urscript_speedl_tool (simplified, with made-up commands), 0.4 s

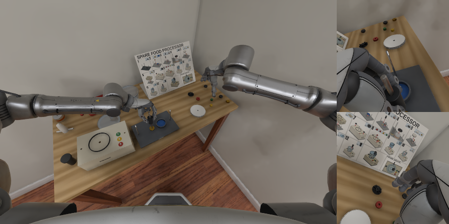R 202 438 509, 0 100 0, -20 0 98, 104, tips 9 -10 133, 25 112 135, 6 113 135, -11 113 131. L -98 570 398, 19 95 -25, -78 -1 -63, 18, tips 15 -32 134, 26 -66 135, 7 -67 135, -11 -45 64. Base. Head 0 52. Camera 681, 0 79 62, 100 0 0

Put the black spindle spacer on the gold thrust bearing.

right: speedl(in_tool([0.000, 0.000, 0.000, 0.00, 0.00, 0.00]), a=5)
right: rq_move(0)
right: set_thumb([0.000, 0.000, 0.000])
right: set_index([0.000, 0.000, 0.000])
right: set_middle([0.000, 0.000, 0.000])
right: set_ring([0.000, 0.000, 0.000])
left: speedl(in_tool([-0.036, 0.000, 0.107, 0.00, 0.00, 0.00]), a=5)
left: rq_move(247)
left: set_thumb([0.000, 0.000, 0.000])
left: set_index([-0.001, 0.002, 0.000])
left: set_middle([0.000, 0.000, 0.000])
left: set_ring([0.000, -0.002, -0.002])
set_base([0.000, 0.000, 0.000])
set_head([0.00, 0.00])
